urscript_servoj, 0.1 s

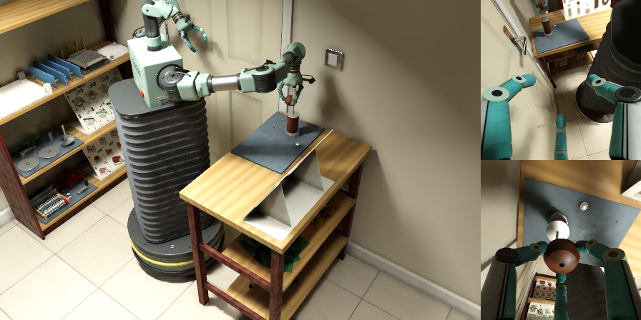R joints 103 39 -102 82 -113 107 -6, 566 -258 1031, -1 0 -100, -97 -24 1, 51, tips 0 -32 146, 29 17 146, -30 17 146. L joints 5 66 35 136 -92 106 -120, 302 276 1131, 26 -72 -64, -79 -54 29, 90, tips 0 53 147, 46 -26 147, -46 -26 147. Torso joints 387. Base. Camera -384 -1853 2183, 31 71 -63, 91 -41 -2
servoj([1.8020, 0.6732, -1.7851, 1.4263, -1.9722, 1.8623, -0.1000]) # right
rq_move(164) # right
set_thumb([0.000, -0.032, 0.146]) # right
set_index([0.029, 0.017, 0.146]) # right
set_middle([-0.030, 0.017, 0.146]) # right
servoj([0.0881, 1.1565, 0.6166, 2.3682, -1.6068, 1.8563, -2.0984]) # left
rq_move(94) # left
set_thumb([0.000, 0.053, 0.147]) # left
set_index([0.046, -0.026, 0.147]) # left
set_middle([-0.046, -0.026, 0.147]) # left
set_torso([0.387])
set_base([0.000, 0.000, 0.0000])

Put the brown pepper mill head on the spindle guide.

servoj([1.8039, 0.6470, -1.7902, 1.3520, -1.9633, 1.8600, -0.1641]) # right
rq_move(191) # right
set_thumb([0.000, -0.018, 0.142]) # right
set_index([0.012, 0.007, 0.140]) # right
set_middle([-0.013, 0.008, 0.141]) # right
set_thumb([0.000, 0.053, 0.146]) # left
set_index([0.046, -0.027, 0.147]) # left
set_base([0.000, 0.000, -0.0001])
